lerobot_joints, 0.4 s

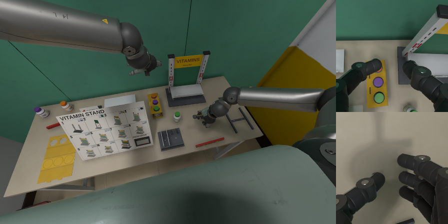R joints 60 66 -94 115 -51 -35 127, 449 -320 88, 28 -1 -96, 96 -1 28, 16, tips 0 -18 145, 23 16 146, 0 16 146, -23 15 146. L joints 116 7 -120 98 -48 -22 -96, 664 -52 372, 68 -19 -70, -15 -98 12, 25, tips 0 22 145, 23 -102 129, 0 -20 147, -23 -102 129. Torso joints 922. Base. Camera 124 -18 785, 52 -12 -84, -23 -97 0
{"right_j1.pos": 60.0, "right_j2.pos": 66.4, "right_j3.pos": -93.6, "right_j4.pos": 115.0, "right_j5.pos": -51.4, "right_j6.pos": -34.8, "right_j7.pos": 127.4, "right_grip.pos": 13, "right_thumb_x.pos": 0.0, "right_thumb_y.pos": -17.9, "right_thumb_z.pos": 144.5, "right_index_x.pos": 23.0, "right_index_y.pos": 15.6, "right_index_z.pos": 146.3, "right_middle_x.pos": 0.0, "right_middle_y.pos": 16.0, "right_middle_z.pos": 146.2, "right_ring_x.pos": -23.0, "right_ring_y.pos": 15.3, "right_ring_z.pos": 146.1, "left_j1.pos": 116.2, "left_j2.pos": 7.4, "left_j3.pos": -120.4, "left_j4.pos": 98.4, "left_j5.pos": -47.9, "left_j6.pos": -21.9, "left_j7.pos": -96.0, "left_grip.pos": 20, "left_thumb_x.pos": 0.0, "left_thumb_y.pos": 22.4, "left_thumb_z.pos": 145.0, "left_index_x.pos": 23.0, "left_index_y.pos": -102.4, "left_index_z.pos": 129.4, "left_middle_x.pos": 0.0, "left_middle_y.pos": -20.4, "left_middle_z.pos": 146.6, "left_ring_x.pos": -23.0, "left_ring_y.pos": -102.2, "left_ring_z.pos": 129.2, "t1.pos": 922.1, "forward.pos": 0.0, "left.pos": 0.0, "turn_left.pos": 0.0}

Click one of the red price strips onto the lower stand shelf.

{"right_j1.pos": 54.2, "right_j2.pos": 73.5, "right_j3.pos": -98.1, "right_j4.pos": 123.0, "right_j5.pos": -45.6, "right_j6.pos": -38.1, "right_j7.pos": 123.6, "right_grip.pos": 13, "right_thumb_x.pos": 0.0, "right_thumb_y.pos": -18.2, "right_thumb_z.pos": 144.5, "right_index_x.pos": 23.0, "right_index_y.pos": 15.5, "right_index_z.pos": 146.3, "right_middle_x.pos": 0.0, "right_middle_y.pos": 15.3, "right_middle_z.pos": 146.2, "right_ring_x.pos": -23.0, "right_ring_y.pos": 14.5, "right_ring_z.pos": 146.0, "left_j1.pos": 116.0, "left_j2.pos": 7.3, "left_j3.pos": -120.5, "left_j4.pos": 98.3, "left_j5.pos": -47.7, "left_j6.pos": -22.0, "left_j7.pos": -96.1, "left_grip.pos": 20, "left_thumb_x.pos": 0.0, "left_thumb_y.pos": 22.5, "left_thumb_z.pos": 145.3, "left_index_x.pos": 23.0, "left_index_y.pos": -102.7, "left_index_z.pos": 129.5, "left_middle_x.pos": 0.0, "left_middle_y.pos": -20.2, "left_middle_z.pos": 146.7, "left_ring_x.pos": -23.0, "left_ring_y.pos": -102.3, "left_ring_z.pos": 129.1, "t1.pos": 924.0, "forward.pos": 0.1, "left.pos": -0.1, "turn_left.pos": 0.0}
